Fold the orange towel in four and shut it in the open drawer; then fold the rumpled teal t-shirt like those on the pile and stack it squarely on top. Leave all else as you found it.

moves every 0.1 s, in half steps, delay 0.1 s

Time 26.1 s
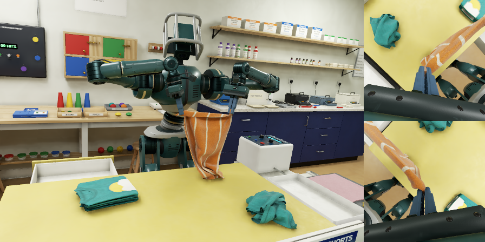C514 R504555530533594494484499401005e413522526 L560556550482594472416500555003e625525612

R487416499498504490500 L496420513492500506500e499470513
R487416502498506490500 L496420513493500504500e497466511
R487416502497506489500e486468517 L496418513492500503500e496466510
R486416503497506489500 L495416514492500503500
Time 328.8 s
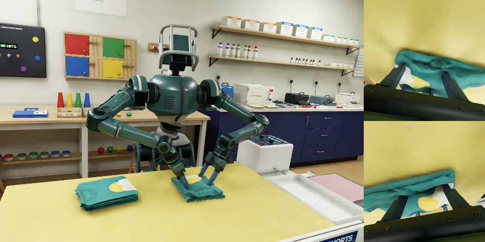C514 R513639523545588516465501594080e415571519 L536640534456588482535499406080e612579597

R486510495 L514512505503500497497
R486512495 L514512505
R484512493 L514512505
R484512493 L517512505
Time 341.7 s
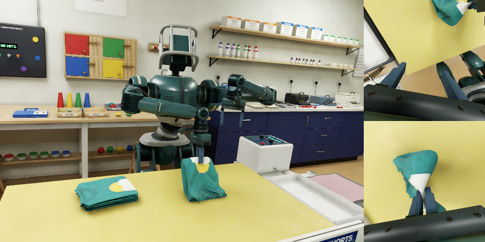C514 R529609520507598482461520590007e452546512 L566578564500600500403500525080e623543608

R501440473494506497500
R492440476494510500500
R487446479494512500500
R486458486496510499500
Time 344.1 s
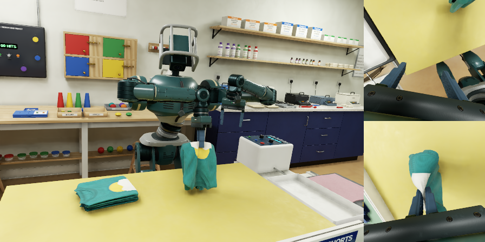C514 R527591512508597475470526592007e448537513 L566578564500600500403500525080e623543608

hold
hold
hold
hold
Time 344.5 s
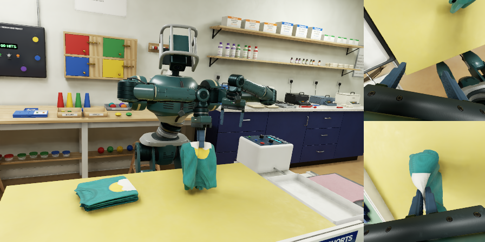C514 R527591512508597475470526592007e448537513 L566578564500600500403500525080e623543608

hold
R508500486
R519500471
R532502455500498500500
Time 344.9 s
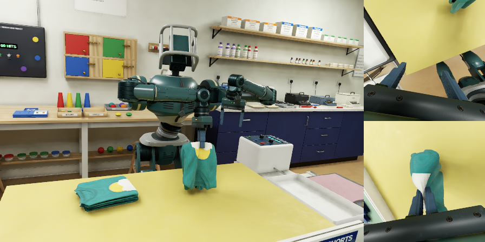C514 R529591509508597475470526592007e450538513 L566578564500600500403500525080e623543608

R538502445500496500500
R537502450500494500500
R530504463500494500500
R517510483
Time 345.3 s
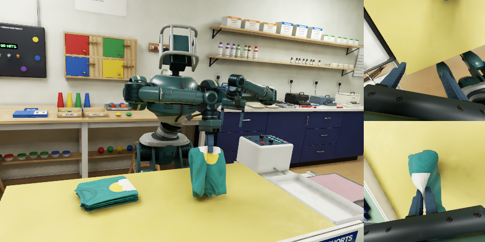C514 R536591499508597476467525591007e456539514 L566578564500600500403500525080e623543608

R504518501499498499500
R493534519
R487548531e487512496
R485550539
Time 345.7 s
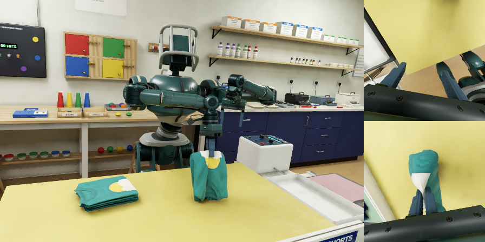C514 R535599502509597476466526591007e455542513 L566578564500600500403500525080e623543608

R485542539
R484540540
R485540541
R484540543
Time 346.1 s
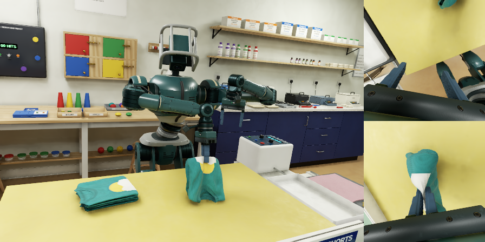C514 R533607510509597476466526590007e454545513 L566578564500600500403500525080e623543609

R484538543
R483538544
R484538543
R484540540
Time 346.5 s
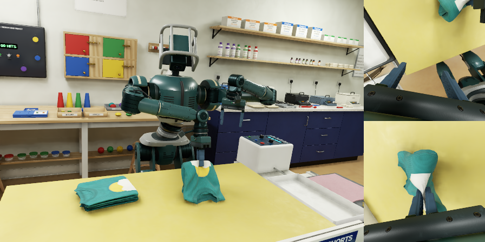C514 R529616521509597476466526590007e453550512 L566578564500600500403500525080e623543609

R485542539499498499500
R485542539496498499500
R487542537496500499500
R488544536494500497500
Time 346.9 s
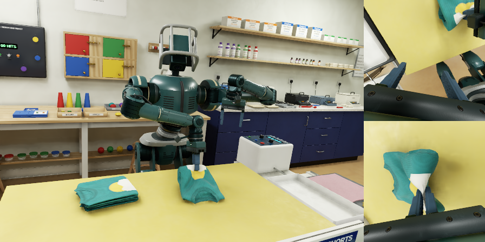C514 R525626529510596473466528590007e454555513 L566578564500600500403500525080e623543609

R488546530493500499500
R489546526491500497500
R493544521490500496500
R495536514493500496500
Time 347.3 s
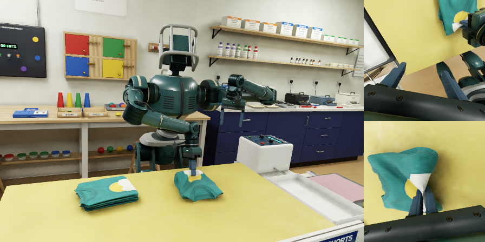C514 R523636535512594467467535588007e456561514 L566578564500600500403500525080e623543608

R496524507494500497500
hold
R501502501
hold
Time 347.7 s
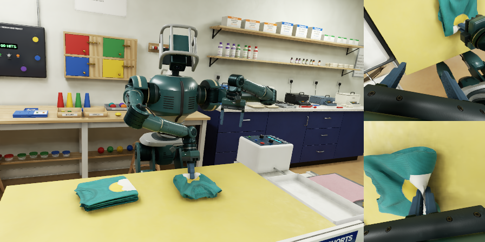C514 R523639536513593465467538587007e457563514 L566578564500600500403500525080e623543608

hold
hold
R499500499500500500497 L501502496500496500500
R499500499500500500506 L503506491500488500500
R500500500 L504510487500480500500
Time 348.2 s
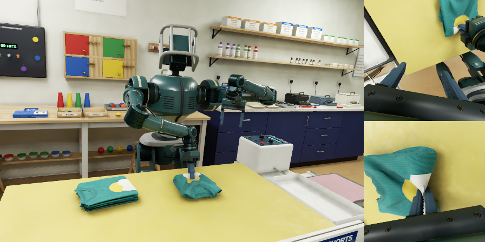C514 R523639536513593465467537587012e457563514 L566578563500600500402500521080e623544608

R501498501500500500511 L507514481500472500500
R500496503 L508516477500466500500
R499496501500500500506 L509518473500464500500
R499494501 L511518471500464500500
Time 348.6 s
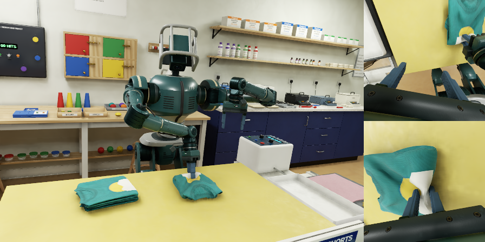C514 R523638536513593465467537587028e457563514 L568582558500600500400500497080e622545606

R499494504500502500503 L512520470499466501500
R497492509 L512522467499466501500e496502490
R496488510500500500503 L512522467500464500500e495502487
R495486511 L512520464499464499500e497502489
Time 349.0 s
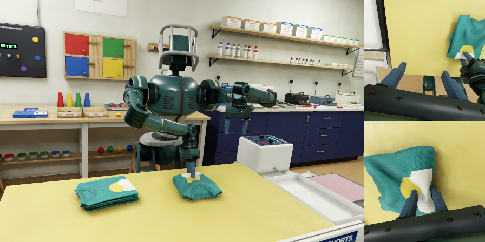C514 R522636538513593465468537587034e457562514 L571586551500600500404500471080e622546604

R496486510500500500504 L512522467500466500500
R497484509501500501500 L512518470500466503500
R499484504504500501504 L508516472499466504500
R499484501504500501500 L506512473499466507500
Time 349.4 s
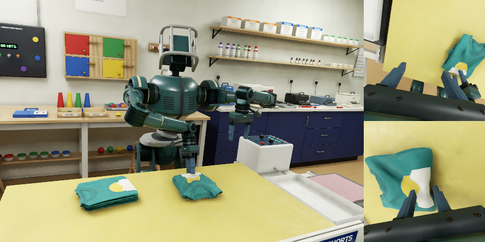C514 R521633539513593466467536587042e457562514 L573590545499600500414499449080e621547602

R499482501506500503504 L505510474500466511500
R499478501509500503500e494478497 L501508476499468513500
R497478500509500503505e490478496 L499508477499468513500
R494478500509500503500 L499508477499468513500
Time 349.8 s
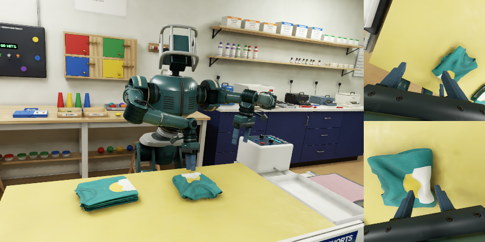C514 R521629540511595471467531589050e456558513 L573592540491600499429493430080e621549601

R494476500509500503504 L499508477499468513500
R494476500507500504500 L498506479499468513500
R494476500507500504505 L497506480499466513500
R493478499509500503500 L497508480499466513500
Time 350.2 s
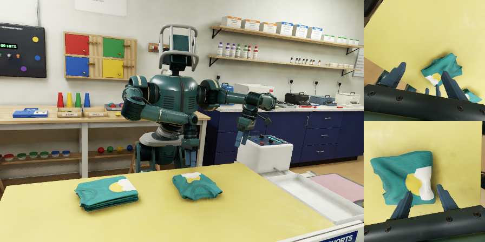C514 R520623540508597477466525591060e453554513 L573594534481598494453486413080e621551602

R493478499507500501503 L497508480500468514500
R493480496511500497500 L498508482505470513500
R494482492515500493500 L498508484507474513500
R491482483518500487500 L494510486510476513500
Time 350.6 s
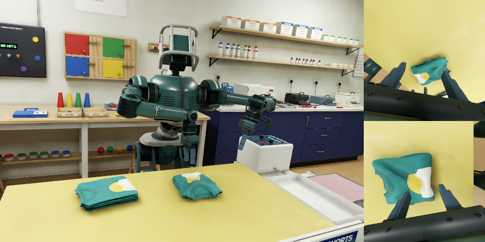C514 R518619538511598485467517593063e447553512 L573596530473596492476485404080e621553601

R487480476518498487505 L497510486510476513500
R482480466518498487500 L497508486510476513500
R479482458519500485503 L495508487510476513500
R476482450519500485500 L495510487512476511500
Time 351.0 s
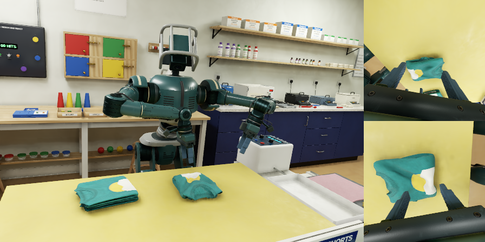C514 R515614532521598499467508594071e430554512 L572598527465594494495492400080e620555599

R473482441519500485500 L497510489512476511500
R470482436518500487500 L497510489510476513500
R469482431518500487506 L495510487510474513500
R467480424518498487500 L495510487510474513500
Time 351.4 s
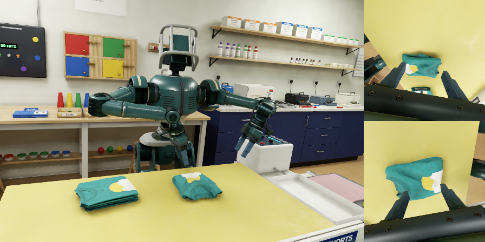C514 R508610518531594513467498594077e416555516 L571600525458591495514501401080e619557598

R464482419518498487500 L494510489510476513500
R463484420518500487500 L494510492510478513500
R464484424517500488503 L496508493512478511500
R473488441513498490500 L497506494509482508500
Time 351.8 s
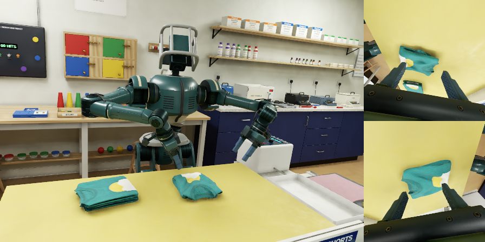C514 R500606500540588526466488593080e410557518 L570602523451587494531511406080e619559598

R485492464507498493500 L497504497504490504500
R493496485 L499502499
hold
hold
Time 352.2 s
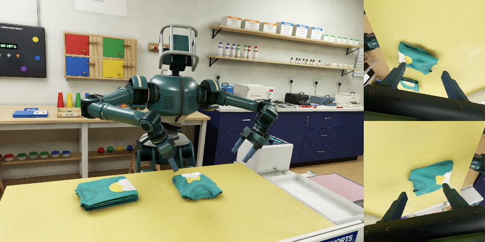C514 R498605496543586529465486593080e410558519 L569603522450586494535514407080e619559598

R501502499
hold
R500500503500502500497 L499500501500500500496
R502502516499502501500 L489504509499500499500
R504504531496502502490 L475508518497502494490
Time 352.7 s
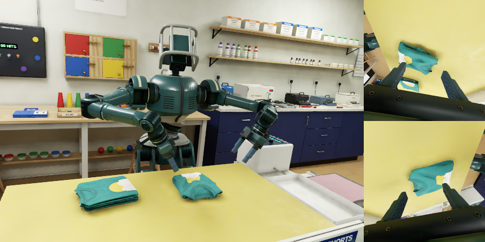C514 R498605496543586529465486593077e410558519 L569603522450586494535514407077e619559598

R507512556492504503500 L453518532496506490500e503496506
R510520576489508503488 L434528542494508486489e503496506
R513530585486510503500 L429536548493510482500
R516536585486510503492 L429542548493510482492
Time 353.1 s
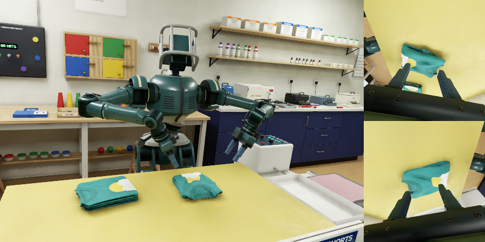C514 R500609509542588520470492595056e405558521 L558607530457590492531507405057e619559599

R519542582486506503500e501504499 L429550545494510483500
R517546575487504505500 L433556541494506486500
R517554566490504504500 L440560537493502490500
R517562560492502503500 L447562532493500493500
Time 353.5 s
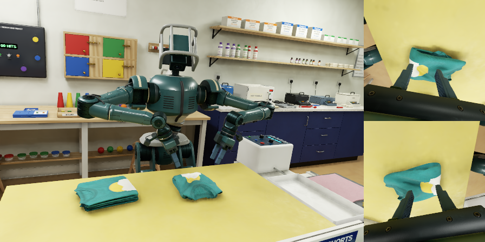C514 R504618526540591509474501597050e408561520 L543619540468594490526499404050e616563594

R515550542 L461550521496500496500
R509532525497500500500 L476534513497500497500
R503516511 L489516506
hold
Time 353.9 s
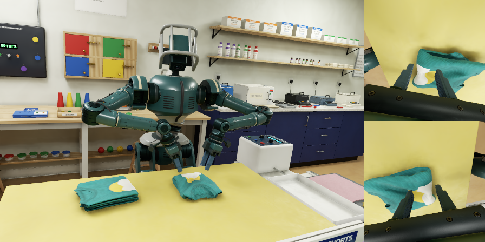C514 R506628534539592506475505597050e412565519 L535628544471595487526495404050e614568592

L501500499
hold
hold
L500500500
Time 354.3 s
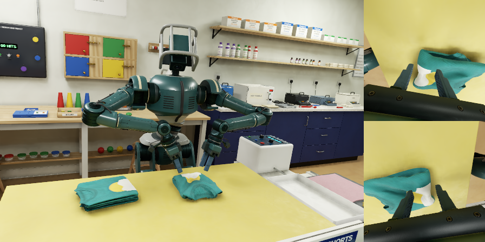C514 R506628535539592506475505597050e412566519 L535629544471595487526495404050e614568592

R501502499 L500502500
R500506500499500501500 L500506500
R499514501497500500500 L497514500499502499500
R499520501 L496522502497502497500
R497526500497500500500 L496528502497500497500
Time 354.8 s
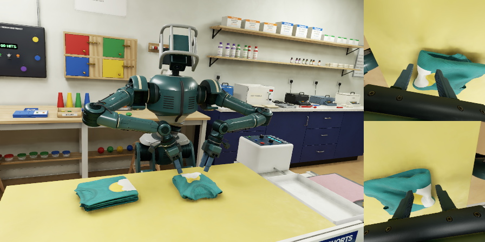C514 R506630535539592505475506597050e412567519 L535631544471595486525494403050e613569592

R499528501496500499500 L497530500496500499500
R499528501496500499500 L497530500
R496528502496500499500 L496528502497500500500
R499522501496500499500 L496524502496500499500e497506497
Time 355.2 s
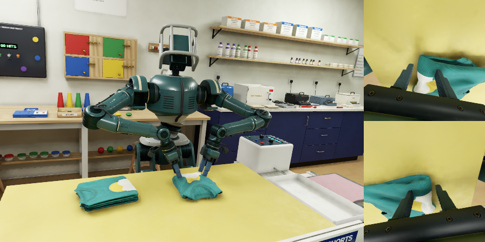C514 R506636535540592502475509596050e412570520 L534637544472595484525491404050e612573592

R499516501e503504500 L499516501
R500508500 L500508500
hold
hold
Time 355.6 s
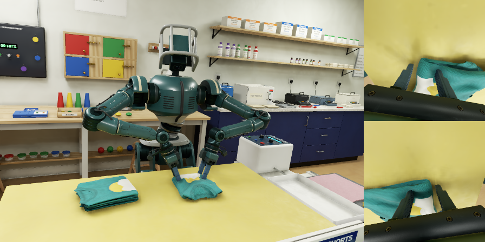C514 R506639535540592501475510596050e412571520 L534640544473595483525489404050e612573592

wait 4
R500502500 L500502500
L499504499
R500504500 L499504499
R503504500 L499504499
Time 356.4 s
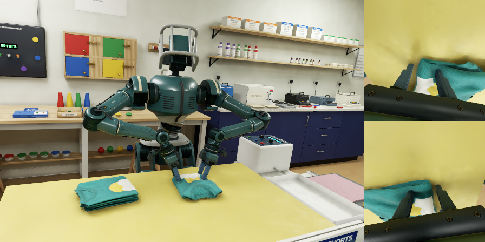C514 R506640535540592501475510596050e412571521 L534641544473595483525489404050e612573591

L499506499
hold
R500502500 L499504501
L499504501
